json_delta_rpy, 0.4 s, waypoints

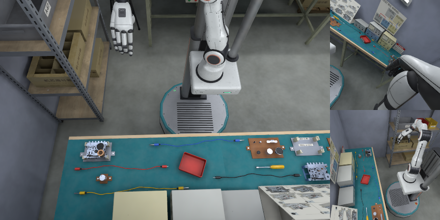R 18 -465 332, 0 0 -100, 100 0 0, 134, tips 21 -15 175, 28 148 177, 6 132 177, -18 140 174, -40 145 147. Base. Camera 840 -290 1164, -44 1 -90, 0 100 1

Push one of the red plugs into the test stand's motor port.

{"arm": {"rotation": {"roll": -0.1, "pitch": 0.0, "yaw": 0.0}, "grip": 0.71, "thumb": {"thumb_x": 0.0, "thumb_y": 0.1, "thumb_z": 0.0}, "index": {"index_x": -6.1, "index_y": 0.1, "index_z": -1.0}, "middle": {"middle_x": 3.1, "middle_y": -70.3, "middle_z": -65.3}, "ring": {"ring_x": 2.5, "ring_y": -83.8, "ring_z": -78.8}, "little": {"little_x": 9.2, "little_y": -90.4, "little_z": -58.2}}}
